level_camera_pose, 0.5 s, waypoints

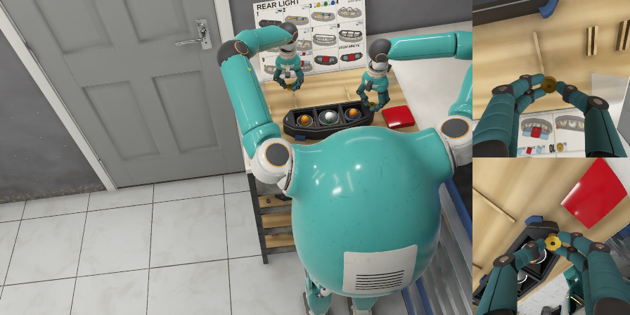R 326 1128 1051, -1 100 0, 75 1 -66, 12, tips 0 -15 144, 12 17 145, -12 12 144. L 56 1137 1190, 0 100 -1, -99 0 14, 13, tips 0 14 143, 12 -18 145, -12 -15 145. Base. Camera 2099, -10 79 61, 99 12 0
R582782513499600500575501434012t500500500i500500500m500500500 L514784548500600499401500514013t500500500i500500500m500500500 B500500500

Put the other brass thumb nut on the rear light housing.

R582782513499600500575501434000t500524487i500474488m500487495 L511777517499600498400499507000t500474485i500525489m500519492
